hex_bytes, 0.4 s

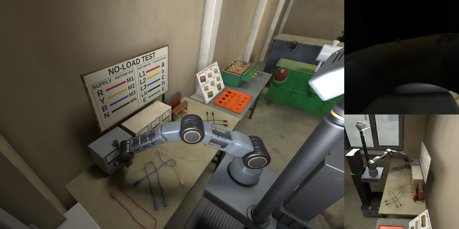R -263 810 567, -30 93 22, 61 0 79, 11. Base. Camera 872, 1 62 78, 100 -2 0

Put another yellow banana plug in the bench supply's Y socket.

87680B82E800800800FFF800800800
